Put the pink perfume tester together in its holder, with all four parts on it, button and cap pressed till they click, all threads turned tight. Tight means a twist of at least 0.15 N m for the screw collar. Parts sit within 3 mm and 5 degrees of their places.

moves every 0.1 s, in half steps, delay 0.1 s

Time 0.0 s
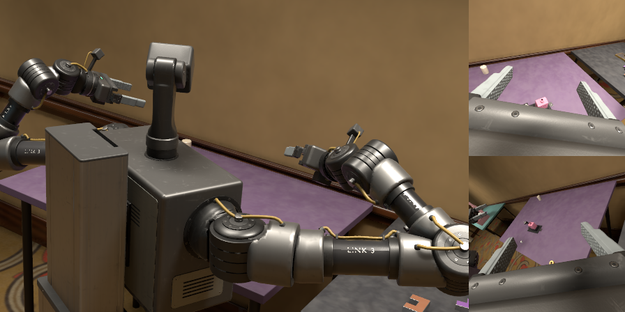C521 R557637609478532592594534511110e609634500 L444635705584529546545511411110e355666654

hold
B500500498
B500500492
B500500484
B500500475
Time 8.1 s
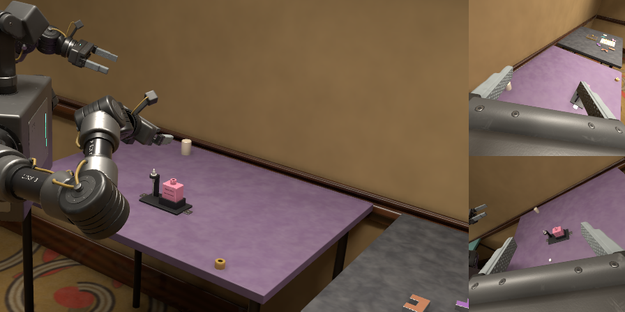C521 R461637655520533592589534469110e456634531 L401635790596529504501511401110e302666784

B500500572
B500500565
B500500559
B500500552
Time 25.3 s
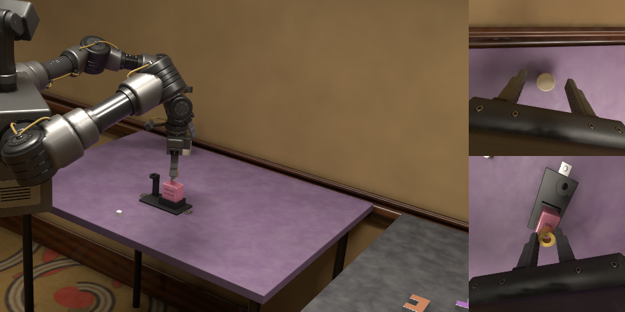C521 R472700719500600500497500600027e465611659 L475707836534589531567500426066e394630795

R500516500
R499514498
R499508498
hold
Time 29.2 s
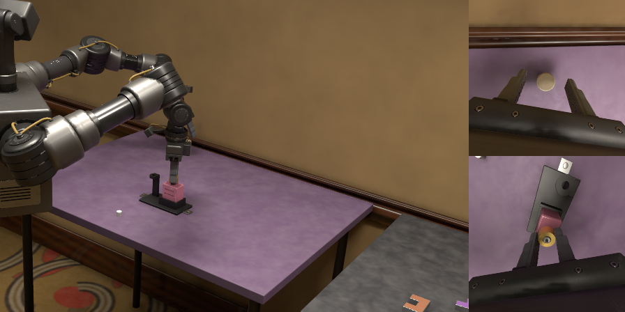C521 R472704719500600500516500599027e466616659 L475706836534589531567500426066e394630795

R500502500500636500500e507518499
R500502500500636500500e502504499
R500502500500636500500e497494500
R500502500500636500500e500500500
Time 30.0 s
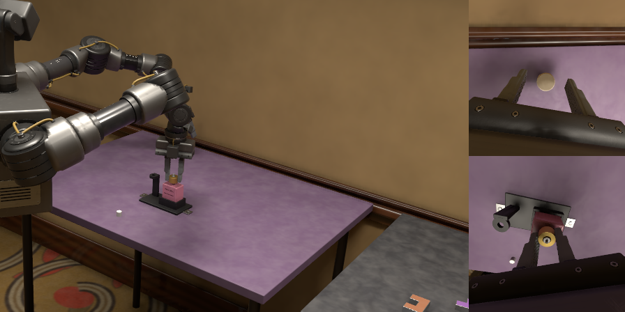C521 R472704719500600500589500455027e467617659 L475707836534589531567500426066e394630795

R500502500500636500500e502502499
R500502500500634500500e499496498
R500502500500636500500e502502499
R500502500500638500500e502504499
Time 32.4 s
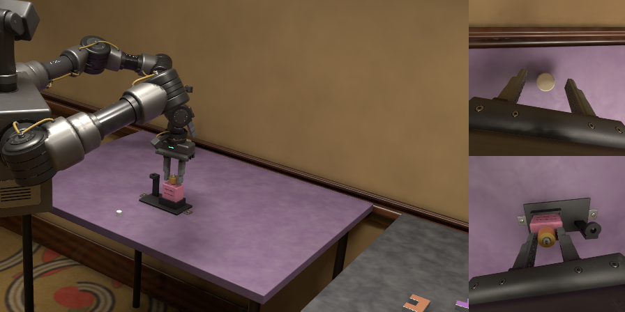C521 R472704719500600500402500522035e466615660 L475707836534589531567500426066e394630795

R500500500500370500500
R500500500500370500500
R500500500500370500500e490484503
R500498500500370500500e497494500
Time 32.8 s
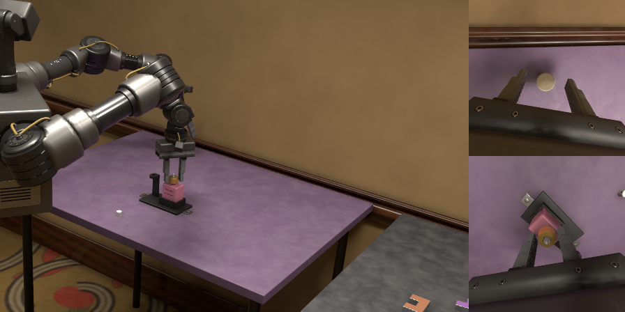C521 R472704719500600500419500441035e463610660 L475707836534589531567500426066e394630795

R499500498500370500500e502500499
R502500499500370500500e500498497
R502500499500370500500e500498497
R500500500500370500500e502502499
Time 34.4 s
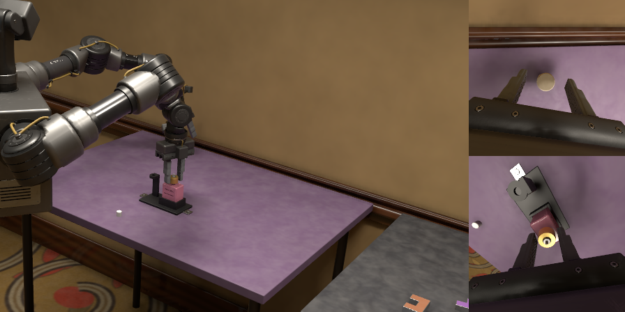C521 R472704719500600500564500577035e462609660 L475707836534589531567500426066e394630795

hold
hold
hold
hold
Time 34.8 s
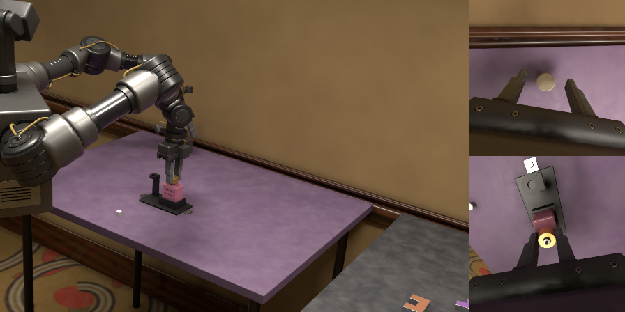C521 R472704719500600500558500581027e462609660 L475707836534589531567500426066e394630795

R500498500500500500500
R500498500500508500500
R500500500500548500500
R500500500500592500500
R502500499500622500500
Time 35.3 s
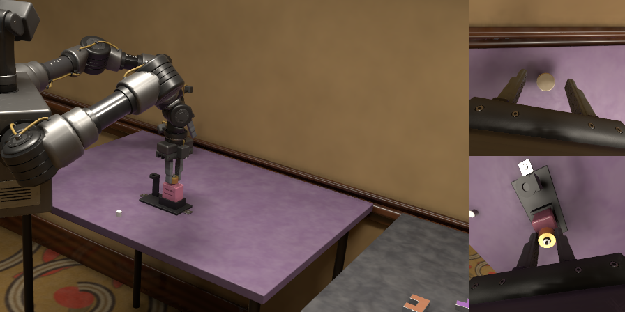C521 R472705719500600500578500562027e464611660 L475707836534589531567500426066e394630795

R502500499500630500500
R500500500500630500500
R499500498500630500500
R499500498500628500500e509516498
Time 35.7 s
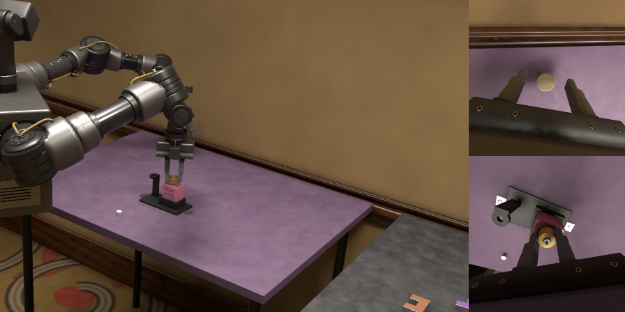C521 R472705719500600500598500482027e467618660 L475707836534589531567500426066e394630795

R499498498500630500500e502500499
R499500498500630500500e497494502
R499500498500628500500e500500500
R499500498500628500500e498498501
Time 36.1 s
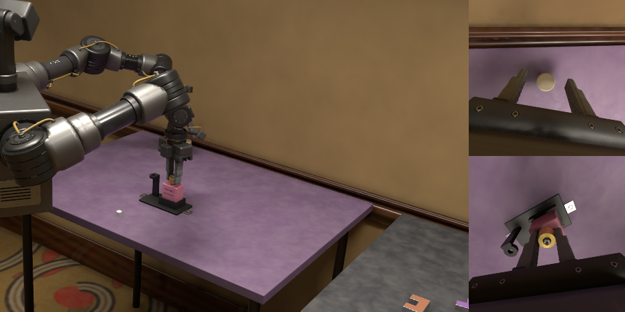C521 R472705719500600500551500414027e468618659 L475707836534589531567500426066e394630795

R500500500500630500500e498500501
R500500500498630501500e497502505
R500500500500630500500e498502504
R499500498500630500500e498498501
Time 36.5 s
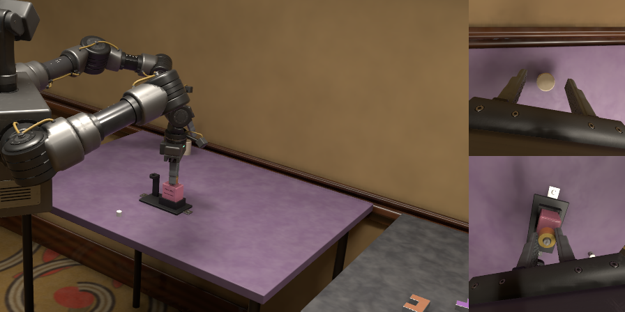C521 R472705719500600500459500409027e467618660 L475707836534589531567500426066e394630795

R499500498500632500500e500500500
R500500500500630500500e500502500
R500500500500630500500e500500500
R500500500500630500500e500500500
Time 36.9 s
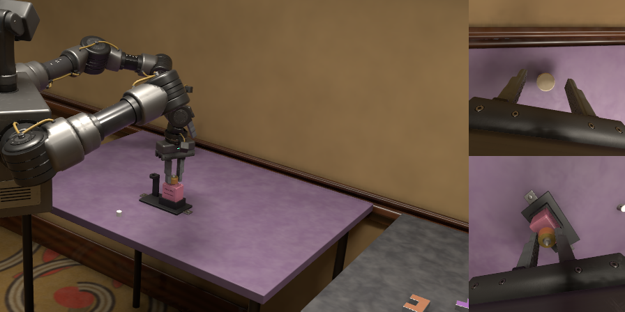C521 R472705719500600500404500472027e467618659 L475706836534589531567500426066e394630795

R500500500500630500500e502502499
R500500500500630500500e500500500
R500500500500626500500
R500500500500604500500
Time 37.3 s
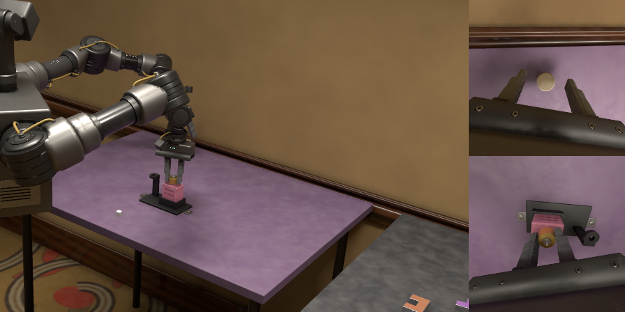C521 R472705719500600500415500553027e467619660 L475707836534589531567500426066e394630795

R500500500500576500510
R500500500500542500508
R500498500500518500500
hold
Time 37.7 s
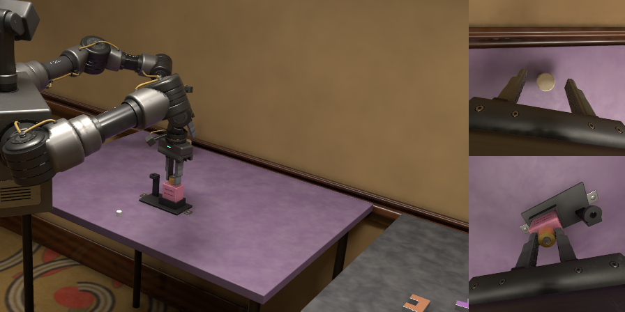C521 R472705719500600500432500573035e468621660 L475707836534589531567500426066e394630795

R500500500500492500500e498490497
R500500500500452500500
R499500498500406500500
R499498498500378500500
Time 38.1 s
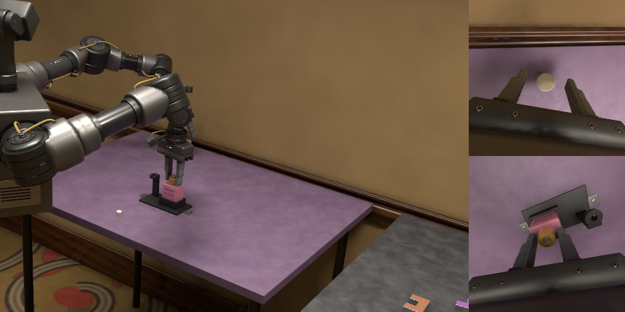C521 R472705719500600500409500542035e467619660 L475707836534589531567500426066e394630795

R499500498501370502500e487468500
R500500500501370502500
R500500500500370500500
R500498500502370499500
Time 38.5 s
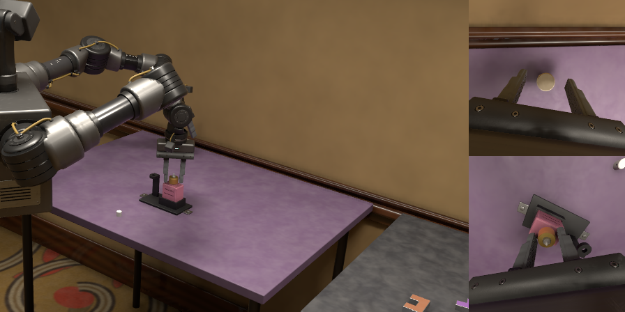C521 R472705719500600500405500469035e465613660 L475707836534589531567500426066e394630795

R500498500500370500500
R500500500500370500500e494492502
R500500500500370500500e500500500
R500500500500370500500e503502498
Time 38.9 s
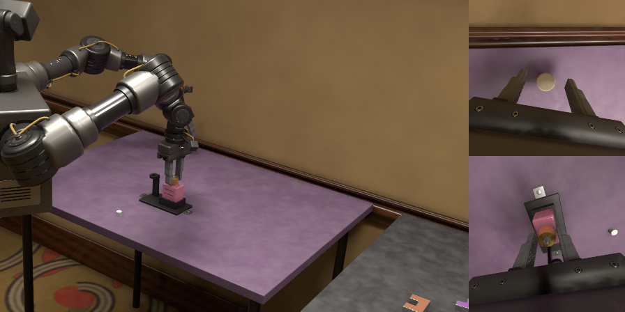C521 R472705719500600500471500404035e463611660 L475706836534589531567500426066e394630795

R502500499500370500500e499496498
R499500498500370500500e500500500
R499500498500370500500e502502499
R500500500500372500500e502502499
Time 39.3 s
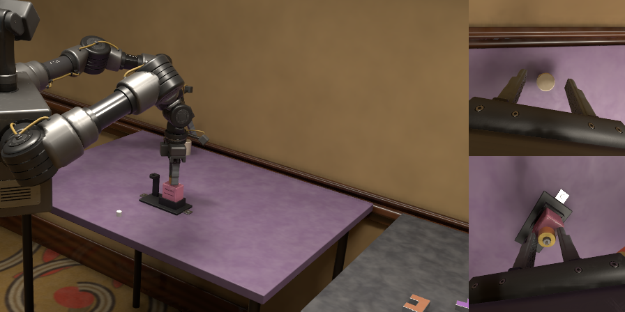C521 R471705719500600500544500410035e463610660 L475707836534589531567500426066e394630795

R500500500500370500500e500500500
R500500500500370500500e499496498
R500498500500370500500e499498498
R500498500500370500500e502502499
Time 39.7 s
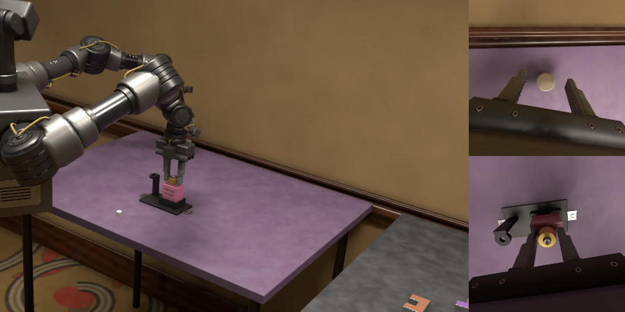C521 R472705719500600500599500485035e463610660 L475707836534589531567500426066e394630795

R500500500500370500500
R500500500500370500500e500498500
R500500500500374500500e502500499
R499500498501394502500
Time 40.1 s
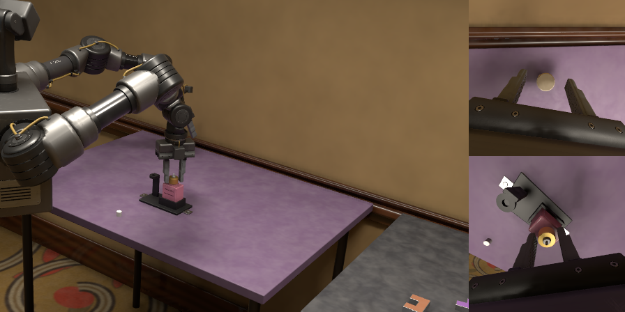C521 R472705719500600500577500563035e463610660 L475706836534589531567500426066e394630795

R502500499500422500484e503504498
R502500499500458500500
hold
R500500500
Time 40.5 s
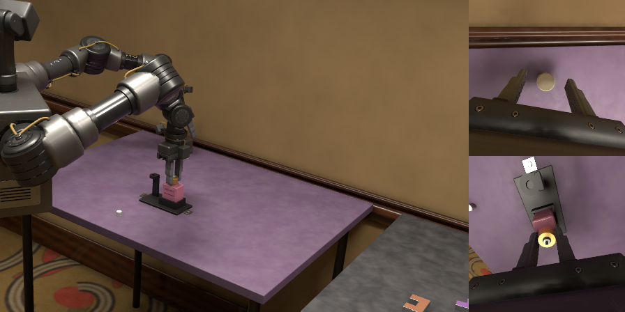C521 R472705719500600500558500581027e463611660 L475707836534589531567500426066e394630795

R500500500500500500500
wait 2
R500500500500548500500
R500500500500594500500
R500500500500626500500
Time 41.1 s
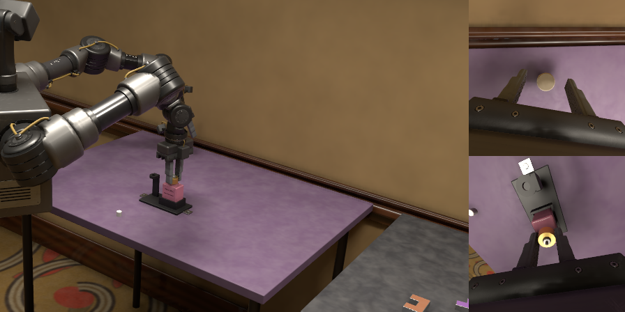C521 R472705719500600500584500554027e464612660 L475707836534589531567500426066e394630795

R500500500500630500500
R500500500500630500500
R499500498500630500500e510518497
R499500498500630500500e506510498
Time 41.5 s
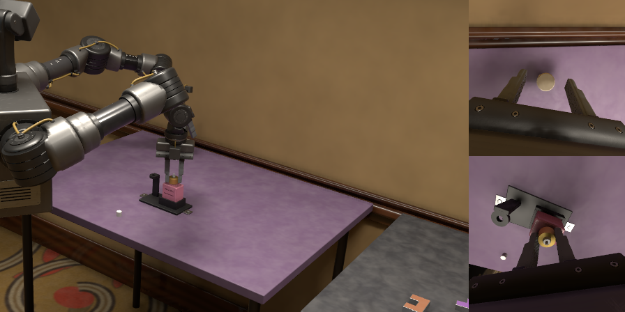C521 R472705719500600500598500482027e467618660 L475707836534589531567500426066e394630795

R500500500500630500500e503504498
R500500500500630500500e500502500
R500500500500630500500e500498497
R500500500500630500500e500500500
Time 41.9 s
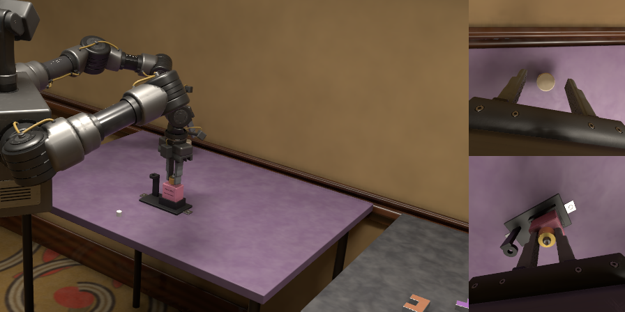C521 R472705719500600500551500414027e467618660 L475707836534589531567500426066e394630795

R500500500500630500500e500500500
R500500500500630500500e498498501
R500500500500630500500e500500500
R500500500500630500500e502502499
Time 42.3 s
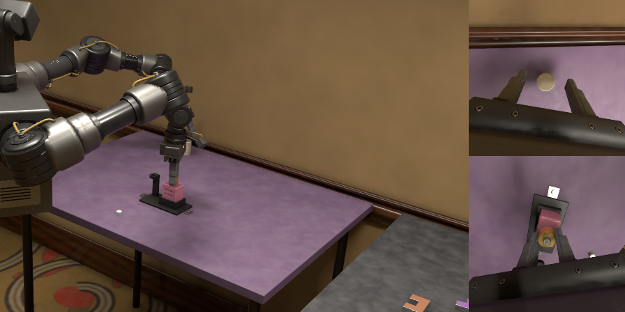C521 R472705719500600500458500409027e467618660 L475706836534589531567500426066e394630795

R500500500500630500500e500500500
R500500500500630500500e498498501
R500500500500630500500e502502499
R500500500500632500500e502502499
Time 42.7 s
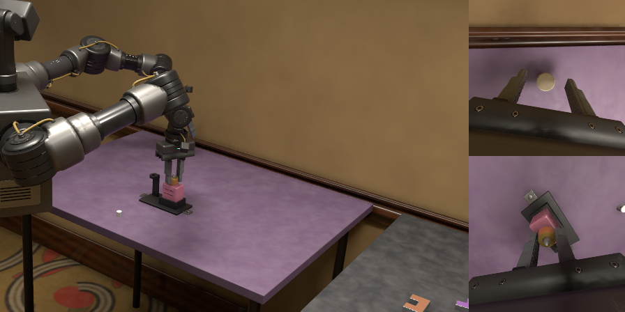C521 R472705719500600500404500472027e467618660 L475707836534589531567500426066e394630795

R500500500500632500500e500500500
R500500500500630500500e502502499
R500500500500626500500e502502499
R500500500500604500500
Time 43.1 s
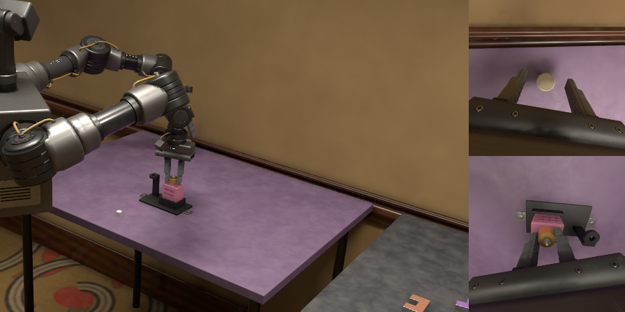C521 R472705719500600500415500553027e468619659 L475707836534589531567500426066e394630795

R500500500500578500510
R500500500500542500508
hold
hold
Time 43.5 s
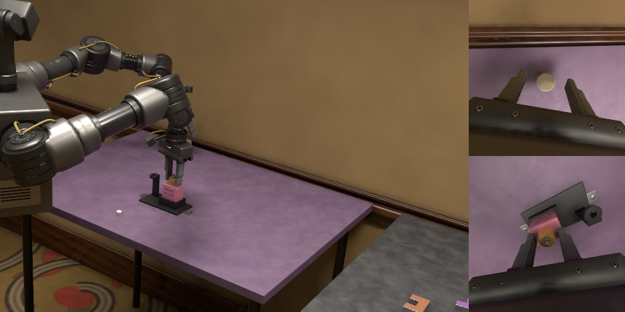C521 R472705719500600500432500573035e468620660 L475707836534589531567500426066e394630795

R499500498500492500500e497490500
R499500498500452500500
R499500498500408500500
R500500500500380500500
